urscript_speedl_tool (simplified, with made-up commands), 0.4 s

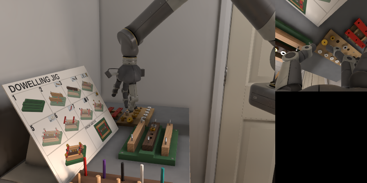R -33 280 946, -1 100 5, -36 -5 93, 29, tips 0 -27 176, 30 125 156, 0 25 178, -30 122 160. Base. Camera 1243, 0 23 97, 100 -2 0

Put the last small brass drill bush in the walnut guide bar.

speedl(in_tool([0.024, 0.106, 0.082, 0.00, -0.03, 0.67]), a=5)
rq_move(208)
set_thumb([0.000, 0.000, 0.000])
set_index([0.000, 0.000, 0.000])
set_middle([0.000, 0.000, 0.000])
set_ring([0.000, 0.000, 0.000])
set_base([0.000, 0.000, 0.000])
